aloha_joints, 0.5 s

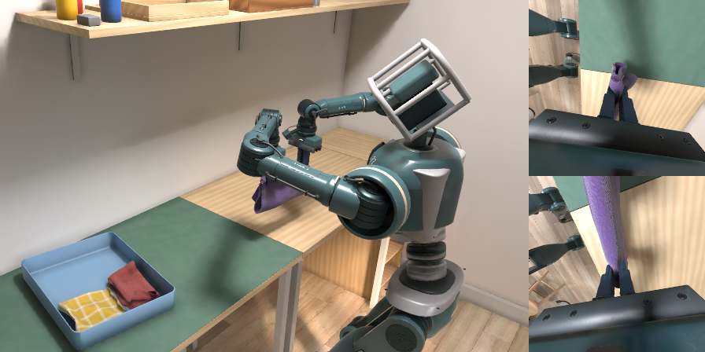R joints 109 39 -104 100 -76 85 -26, 466 -163 1014, 1 1 -100, 99 -10 1, 9. L joints 100 14 -93 80 100 -91 -30, 491 21 1016, 0 0 -100, 100 -10 0, 9. Torso joints 387. Base. Camera -363 1280 1723, 51 -75 -41, -81 -59 6
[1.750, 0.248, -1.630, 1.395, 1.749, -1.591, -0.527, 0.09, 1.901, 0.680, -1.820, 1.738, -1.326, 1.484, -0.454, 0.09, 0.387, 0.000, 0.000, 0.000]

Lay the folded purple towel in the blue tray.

[1.749, 0.248, -1.630, 1.389, 1.750, -1.592, -0.531, 0.04, 1.900, 0.676, -1.820, 1.733, -1.324, 1.486, -0.455, 0.04, 0.387, 0.013, 0.034, 0.002]
